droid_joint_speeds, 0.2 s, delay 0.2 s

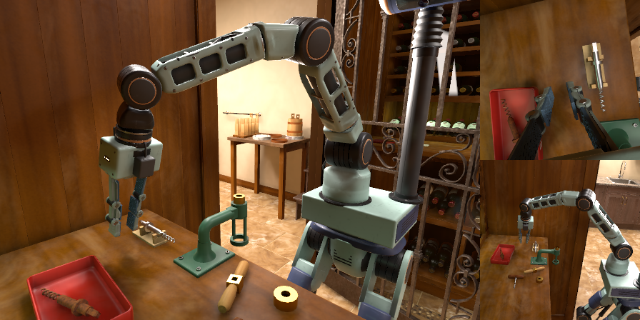R joints -2 38 -24 76 1 60 -115, 611 -202 82, 7 -27 -96, -99 -15 -3, 27. Torso joints 340. Base. Camera 821 349 338, -69 -69 -23, -71 71 0

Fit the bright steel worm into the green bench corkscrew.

[0.60, 0.01, 0.15, -0.10, 0.32, 0.33, -0.48, 0.80, 0.000, 0.000, 0.000, 0.00]
